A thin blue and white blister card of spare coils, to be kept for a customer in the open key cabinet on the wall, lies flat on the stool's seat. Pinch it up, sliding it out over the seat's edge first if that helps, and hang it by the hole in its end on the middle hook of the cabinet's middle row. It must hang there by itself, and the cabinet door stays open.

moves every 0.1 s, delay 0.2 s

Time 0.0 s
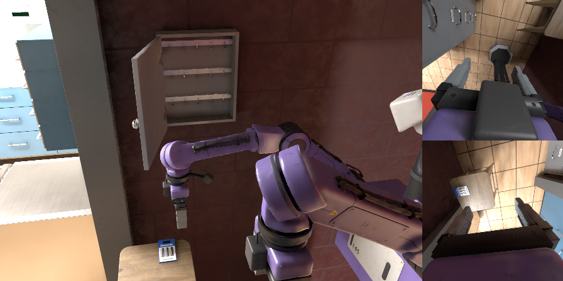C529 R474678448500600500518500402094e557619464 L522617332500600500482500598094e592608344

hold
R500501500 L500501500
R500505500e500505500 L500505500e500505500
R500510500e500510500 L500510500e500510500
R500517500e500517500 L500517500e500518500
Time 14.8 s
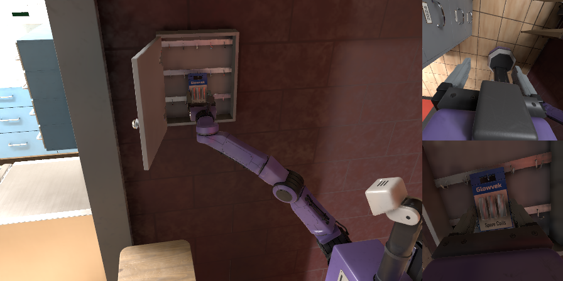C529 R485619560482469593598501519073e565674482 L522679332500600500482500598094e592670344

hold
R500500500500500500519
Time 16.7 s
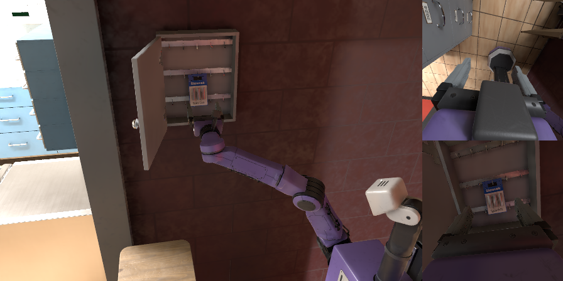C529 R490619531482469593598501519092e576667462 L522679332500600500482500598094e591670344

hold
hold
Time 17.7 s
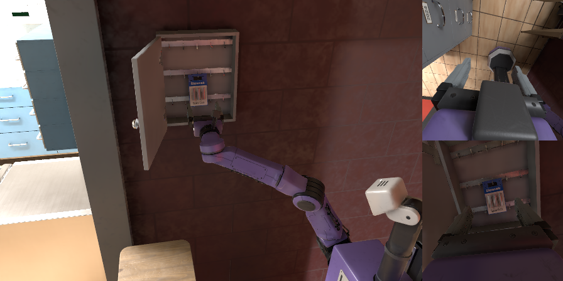C529 R490620531482469593598501519092e576667462 L522679332500600500482500598094e591670344

hold
hold
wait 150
done
